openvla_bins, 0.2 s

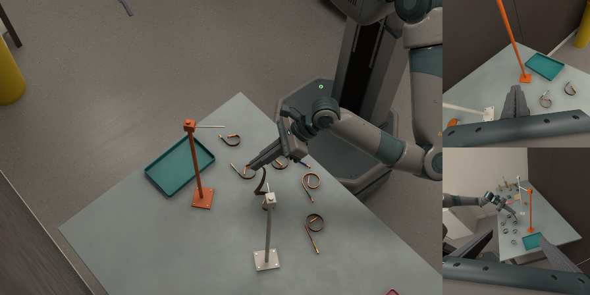R -187 -401 1579, 48 85 20, -87 48 8, 128. L 96 48 1647, -67 53 52, -12 -76 64, 2. Camera 2474, -5 -49 -87

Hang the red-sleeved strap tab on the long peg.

128 128 128 128 128 128 255 128 121 105 117 109 112 0
